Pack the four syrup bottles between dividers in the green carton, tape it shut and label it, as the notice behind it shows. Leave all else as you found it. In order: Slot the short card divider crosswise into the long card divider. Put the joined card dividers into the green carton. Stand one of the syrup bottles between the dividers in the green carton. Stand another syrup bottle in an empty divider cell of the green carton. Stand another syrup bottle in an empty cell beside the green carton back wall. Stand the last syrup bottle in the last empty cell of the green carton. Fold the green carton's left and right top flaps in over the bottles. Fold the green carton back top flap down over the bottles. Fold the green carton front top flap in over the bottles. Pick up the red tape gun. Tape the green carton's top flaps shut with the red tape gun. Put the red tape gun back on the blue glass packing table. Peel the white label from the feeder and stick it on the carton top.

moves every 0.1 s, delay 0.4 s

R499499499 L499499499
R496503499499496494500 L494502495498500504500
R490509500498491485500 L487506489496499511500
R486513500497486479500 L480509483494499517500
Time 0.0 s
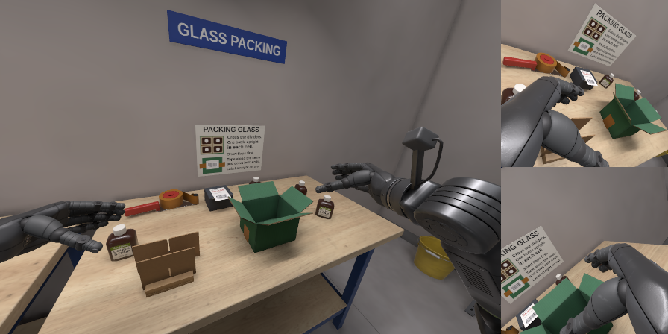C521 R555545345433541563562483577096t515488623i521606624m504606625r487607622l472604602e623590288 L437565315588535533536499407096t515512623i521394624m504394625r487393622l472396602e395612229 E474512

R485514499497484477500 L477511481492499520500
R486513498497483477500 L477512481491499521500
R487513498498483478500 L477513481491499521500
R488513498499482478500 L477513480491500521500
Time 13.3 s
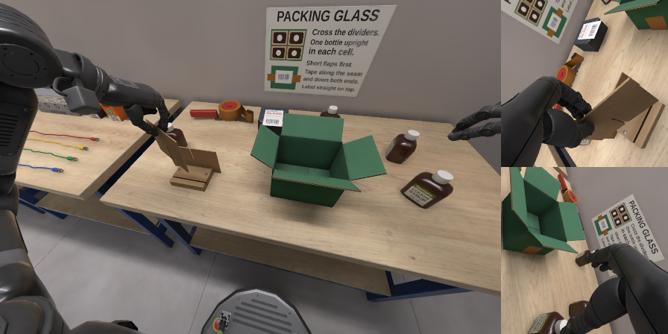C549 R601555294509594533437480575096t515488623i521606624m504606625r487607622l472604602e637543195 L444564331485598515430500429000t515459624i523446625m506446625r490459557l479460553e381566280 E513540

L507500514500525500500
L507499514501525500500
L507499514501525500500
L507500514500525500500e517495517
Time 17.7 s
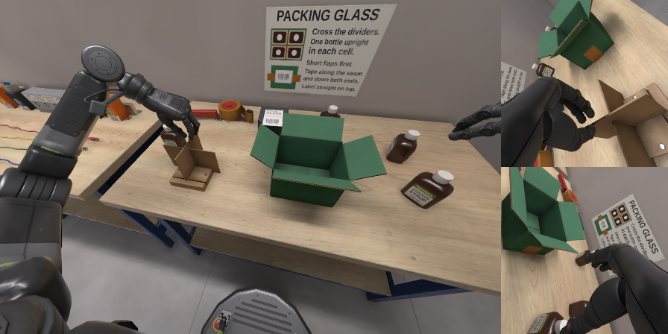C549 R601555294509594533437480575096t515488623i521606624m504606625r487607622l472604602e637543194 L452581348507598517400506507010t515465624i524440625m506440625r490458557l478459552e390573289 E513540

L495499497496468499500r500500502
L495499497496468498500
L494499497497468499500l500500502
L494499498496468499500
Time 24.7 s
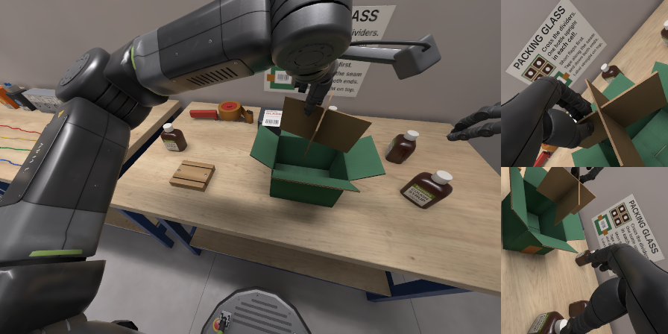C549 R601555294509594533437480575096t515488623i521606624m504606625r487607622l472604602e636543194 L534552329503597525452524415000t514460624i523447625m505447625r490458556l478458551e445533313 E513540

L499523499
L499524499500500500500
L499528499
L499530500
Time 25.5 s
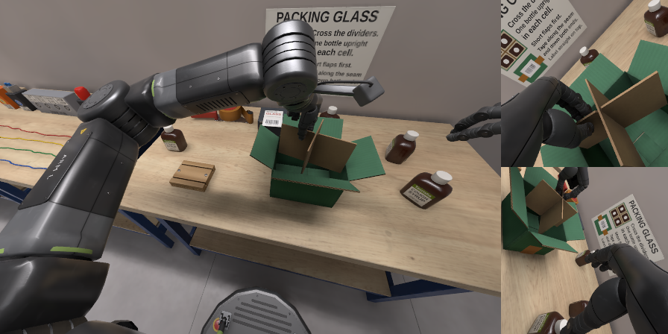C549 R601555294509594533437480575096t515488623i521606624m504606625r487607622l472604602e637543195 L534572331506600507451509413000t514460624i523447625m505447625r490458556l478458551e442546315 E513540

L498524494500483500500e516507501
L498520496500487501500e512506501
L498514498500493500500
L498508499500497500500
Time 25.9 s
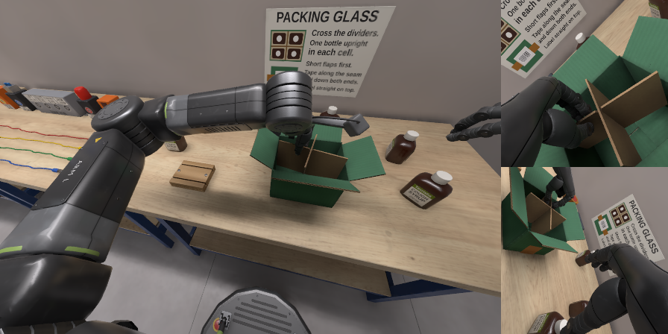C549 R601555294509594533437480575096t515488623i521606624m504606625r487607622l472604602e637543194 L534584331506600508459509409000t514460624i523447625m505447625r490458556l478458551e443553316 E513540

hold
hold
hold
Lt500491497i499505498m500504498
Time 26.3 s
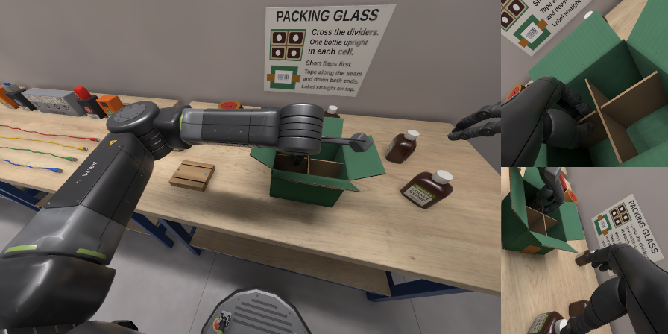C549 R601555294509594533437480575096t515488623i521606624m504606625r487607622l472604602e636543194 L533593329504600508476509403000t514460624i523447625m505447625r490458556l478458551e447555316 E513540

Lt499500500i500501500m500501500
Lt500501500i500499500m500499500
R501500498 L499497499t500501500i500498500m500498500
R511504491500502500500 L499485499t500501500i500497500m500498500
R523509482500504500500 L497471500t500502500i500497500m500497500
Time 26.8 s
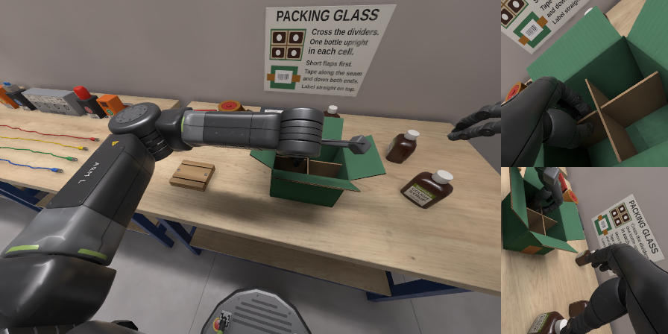C549 R601555294509594533437480575096t515488623i521606624m504606625r487607622l472604602e636543194 L533593329504600508476509403000t514461624i523447625m505447625r490458556l478458551e447556316 E513540

R533513475500506500500 L489461501502503501500t501508500i500491500m500492500r500500503l500501503
R539516471500507499500e495581513 L478458502503507501500t501508500i500491500m500491500r500501503
R541517469500508499500 L466459504504511502500t501507500m501493500r500502507l501502506e463479495
R540517469499507499500 L458462505504512502500m501496500r500501504l500501503
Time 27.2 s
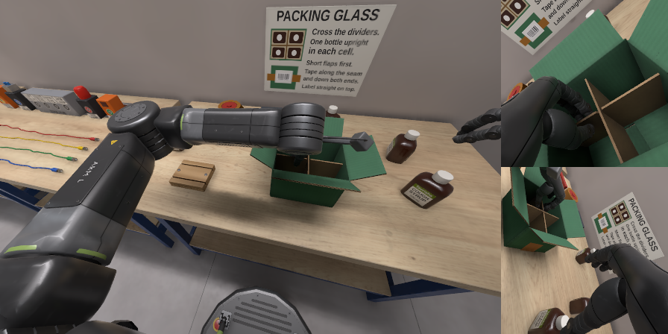C549 R604556292510594533438480576096t515488623i521606624m504606625r487607622l472604602e637547194 L533590329504600508477509403003t514463624i523445626m505445625r490458556l478458551e448555316 E513540

R534514474499506499500 L454464505504513502500r500501503
R526511480499505499500 L454467505504514503500r500500502l500500502
R514505489499503499500 L454470506504514503500
L451473506505514503500r500500502
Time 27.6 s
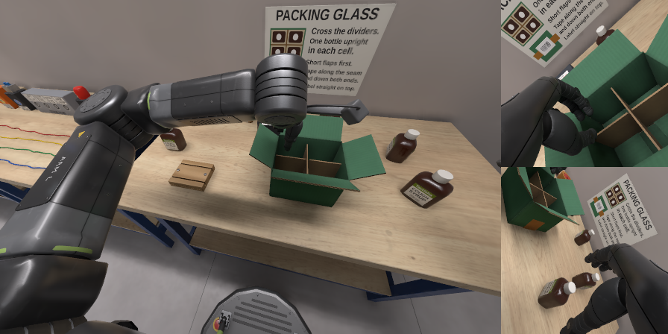C549 R619563281512594533446479581096t515488623i521606624m504606625r487607622l472604602e635578198 L524574331503599512466512407020t515471624i523436626m506436625r490459561l479460555e439547315 E513540

L449477506505514503500r500500502l500500502
L448479507504514503500r500500502e451503473
L447482507504513502500l501500501e454505470
L447484506504513502500e457507468
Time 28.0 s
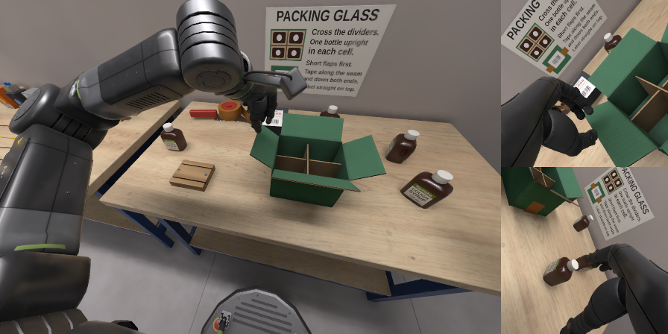C549 R629567275514594531450479584096t515488623i521606624m504606625r487607622l472604602e632589199 L506561333502598517449516416022t515472624i524435626m506435625r490459564l478460558e419544310 E513540

L447485506504513503500
L447485507504514503500
L447485508505514503500
L447485508505513503500
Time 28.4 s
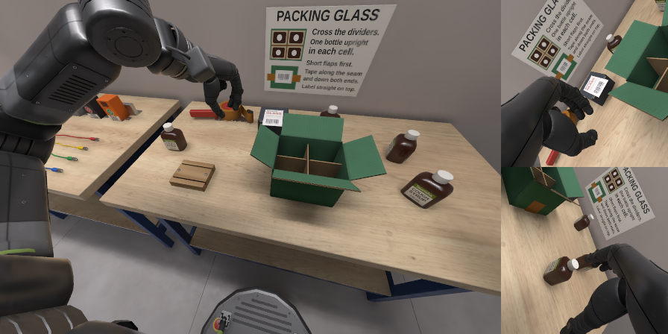C549 R629567275515594531450480584096t515488623i521606624m504606625r487607622l472604602e632589199 L485554336503597523433519428022t515472624i523435626m506435625r490459566l479460559e400545299 E513540

L447485507505513503500
L450486506504513502500
L458488505503511502500
L470491504502508502500
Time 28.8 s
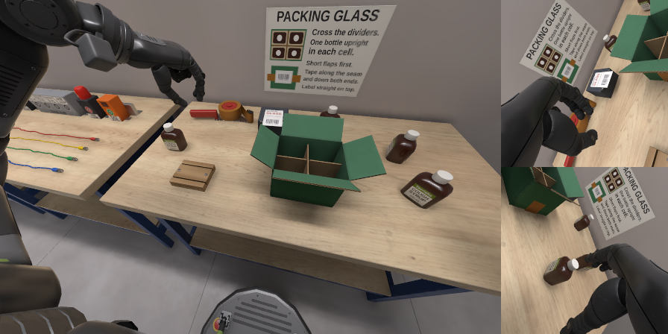C549 R629567275515594531450480584096t515488623i521606624m504606625r487607622l472604602e632589199 L464548339504596529420520443022t515472624i523435626m506435625r490459566l479460559e386549286 E513540

L484495503
L494498501501502501500
hold
hold
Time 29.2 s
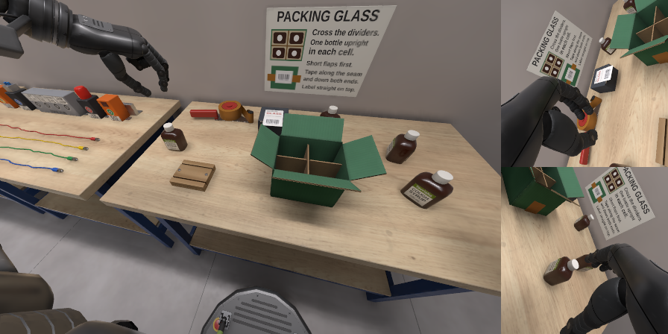C549 R629567275515594531450480584096t515488623i521606624m504606625r487607622l472604602e632589199 L446543342507594533412521458022t515472624i523435626m506435625r490459566l479460559e379551277 E513540

hold
hold
hold
R501499501 L501500500
hold
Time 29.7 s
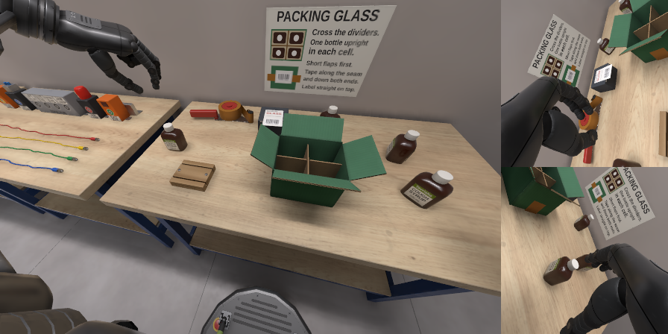C549 R629567275515594531450480584096t515488623i521606624m504606625r487607622l472604602e632589199 L443542342506594534410520461022t515472624i523435626m506435625r490459566l479460559e379552276 E513540

L501500501
hold
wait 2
L500500499
R499500500 Le497496495
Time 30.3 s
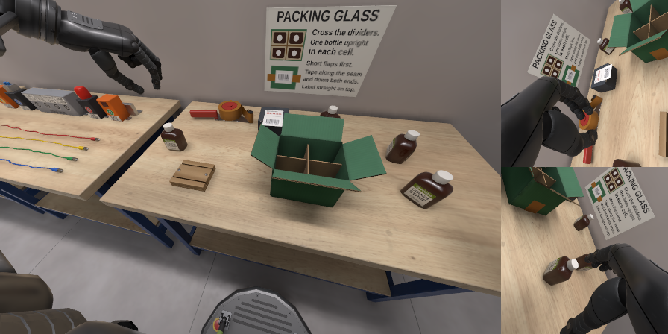C549 R630567275515594531450480584096t515488623i521606624m504606625r487607622l472604602e632588199 L444542342506594534410520461022t515472624i523435626m506435625r490459566l479460559e379552277 E513540

hold
R500500499e496498497 L499499500e497493494
Re495498496 Le497492493
Re494497496 L500500500e496489491
Re493498496 Le496489491
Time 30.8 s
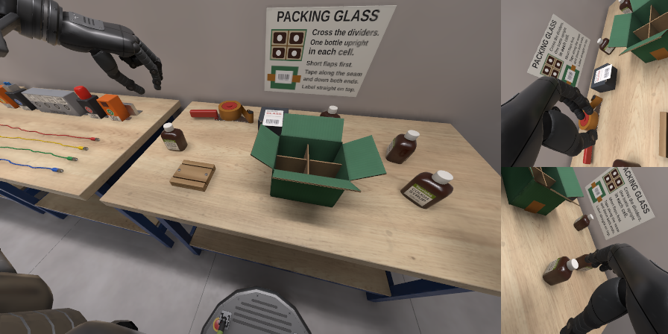C549 R629567275515594531450480584096t515488623i521606624m504606625r487607622l472604602e632589199 L444543343506594534410520461022t515472624i523435626m506435625r490459566l479460559e379551276 E513540

R500500500e492496495 Le496487490
Re490495495 Le495484489
Re489494494 Le495483488
Re489493494 Le495481488
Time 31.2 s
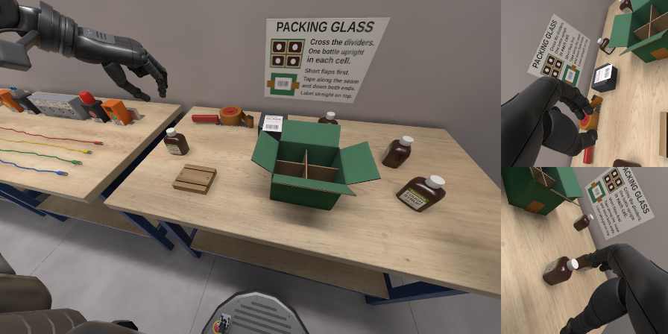C548 R630572278515594531450480584096t515488623i521606624m504606625r487607622l472604602e631592200 L444547345506594534410520461022t515472624i523435626m506435625r490459566l479460559e378552276 E513540

Re489493494 Le496481488
Re489493494 Le496481489
Re489492494 Le496482490
Re489492494 Le497482491
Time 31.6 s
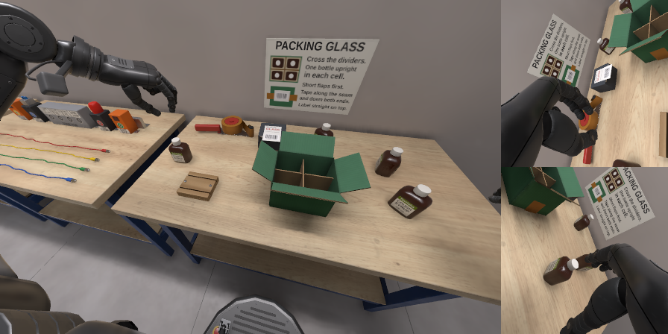C546 R631580282515594531450480585096t515488623i521606624m504606625r487607622l472604602e629599202 L445556350506594534410520461022t515472624i523435626m506435625r490459566l479460559e377555276 E513540

Re489491494 Le497482492
Re488491494 Le497481492
Re488490494 Le497480492
Re488490494 Le497481493
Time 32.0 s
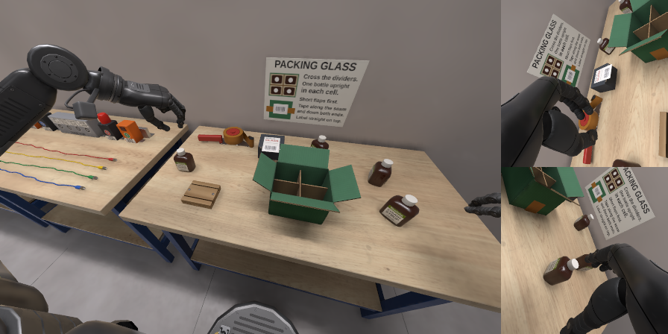C544 R632590287515594531450480584096t515488623i521606624m504606625r487607622l472604602e625606204 L446566354506594534410520461022t515472624i523435626m506435625r490459566l479460559e377557277 E513540

Re488489494 L499499500e498481493
Re488488494 Le498480494
Re488487494 Le498479494
Re488487494 Le498479495
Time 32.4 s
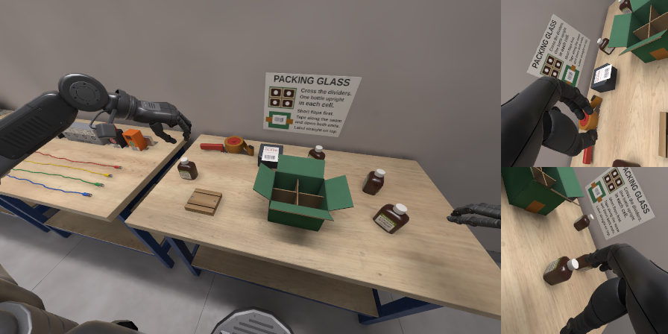C542 R633600290515594531450480584096t515488623i521606624m504606625r487607622l472604602e622612205 L447575358506594534410520461022t515472624i523435626m506435625r490459566l479460559e377559277 E513540

R500499500e490489495 Le499482497
Re492491496 Le499486498
Re495493497 Le500490498
R500499501e496494498 L500498500e500492499
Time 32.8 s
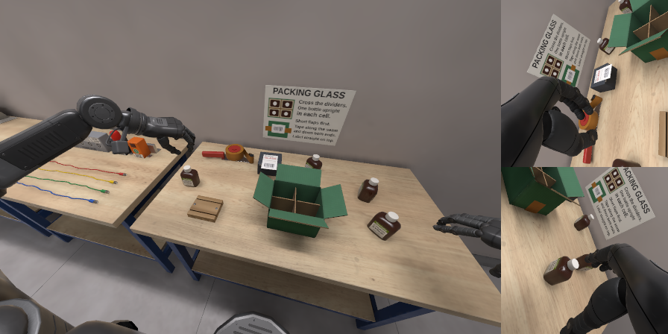C541 R634610293515594531450480584096t515488623i521606624m504606625r487607622l472604602e617617205 L448585360506594534410520461022t515472624i523435626m506435625r490459566l479460559e376561277 E513540

Re497496499 Le500494499
hold
hold
hold
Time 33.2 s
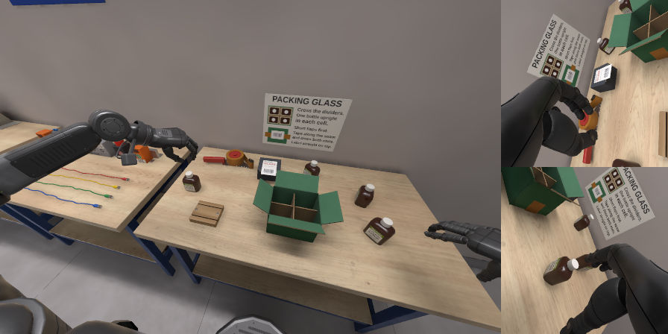C541 R634617294515594531450480584096t515488623i521606624m504606625r487607622l472604602e614620205 L448592361506594534410520461022t515472624i523435626m506435625r490459566l479460559e376562277 E513540

hold
hold
Rr500499500
Ri501500500m501500500r500480501l501492504
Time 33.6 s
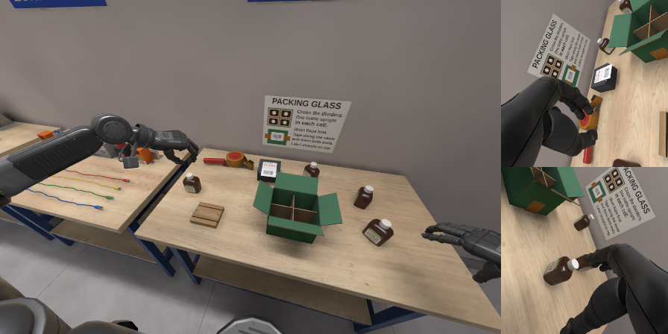C541 R634618294515594531450480585096t515488623i521606624m504606625r487607622l472604602e613621205 L448593361506594534410520461022t515472624i523435626m506435625r490459566l479460559e376562277 E513540

Ri502500500m502500500r501448487l503463506
Rr502437457l507439486
Ri502500500r502457447l506445457
Rr502485460l505473453
Rr501498486
Rr500500498l500501493
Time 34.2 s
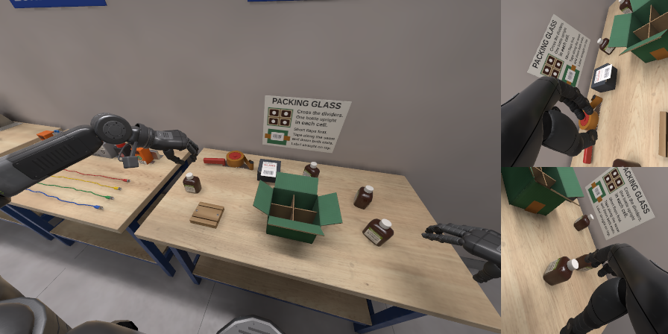C541 R634618294515594531450480585096t515488623i522605624m505606625r488583622l473592608e613621205 L448593361506594534410520461022t515472624i523435626m506435625r490459566l479460559e376562277 E513540

R500500502t500502501i500494501m500497500r500500497l500500497
R497502512499504499500t500508501i500489501m500492500
R493506523498508498500t500511501i500486501m500488500
R489509535497512497500t500512501i500488500m500488500
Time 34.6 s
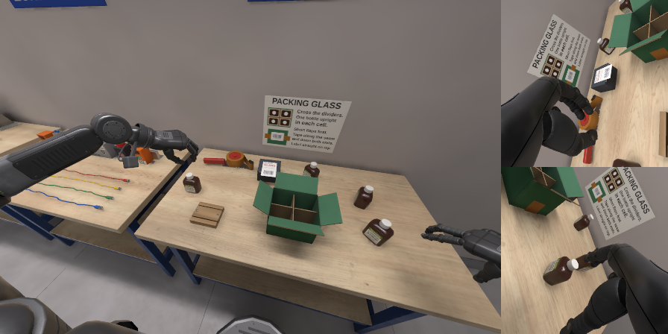C541 R634618294515594531450480585096t515488623i524605624m506606625r490540569l479539562e613621205 L448593361506594534410520461022t515472624i523435626m506435625r490459566l479460559e376562277 E513540

R487511542496514497500t500512500i500489500m500488500
R486512546496516497500t500512500i500489500m500488500e497504536
R486512547497516496500t500512500i500489500m500488500e492506542
R486512545497515496500t500512500i500489500m501488500e489507544
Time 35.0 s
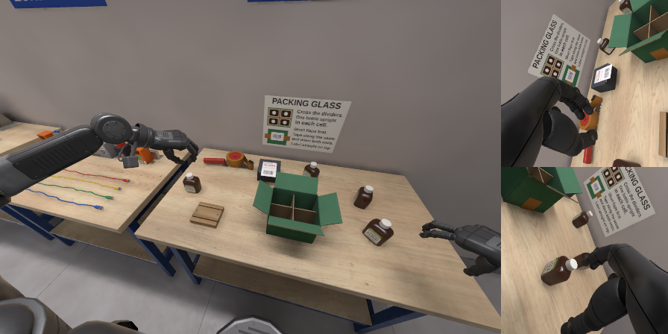C541 R633619298518594529455482587086t515495624i524594626m506599625r490540567l479539560e614621207 L448593361506594534410520461022t515472624i523435626m506435625r490459566l479460559e376562277 E513540

R487512543497514497500t500511500i500495500m501490500
R489509535497512497500t500503500i500496500m500495500
R492506525498509498500t500502500m500497500
R496503513i500498500
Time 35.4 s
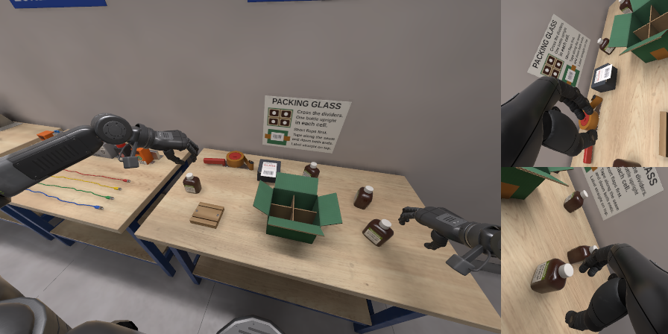C541 R628625315527594519473488596057t515509624i524580626m506584625r490540566l479539560e613622220 L448594361506594534410520461022t515472624i523435626m506435625r490459566l479460559e376562277 E513540

Rt500509499i499495499m500495499r500500498l500500499 L501499499
R500499499t500501500i500499500m500499500r500500499l501500500
Rt500501500i500501500
Rr500500501l500500501
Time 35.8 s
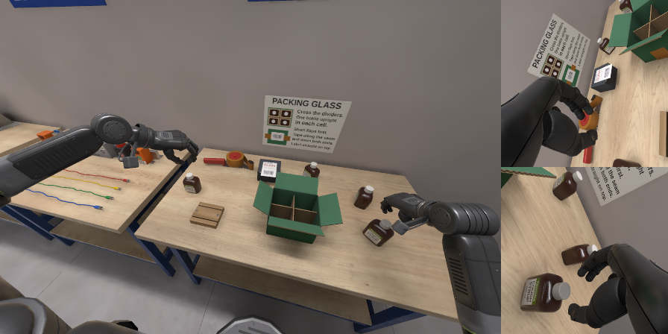C541 R623628329533594510489494599042t515517625i524574626m506575625r490540566l479539560e609624235 L448594361506594534410520461022t515472624i523435626m506435625r490459566l479460559e376562276 E513540

hold
hold
R502500499
hold
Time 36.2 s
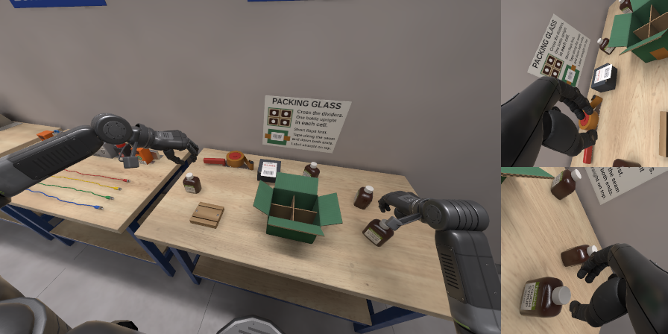C541 R623629330533594509490494599037t515521624i524572625m506573625r490540565l479539559e608624236 L448594361506594534410520461022t515472624i523435626m506435625r490459566l479460559e376562277 E513540

hold
hold
R505510501t500499500i500501500m500501500
R509520503
R511525503
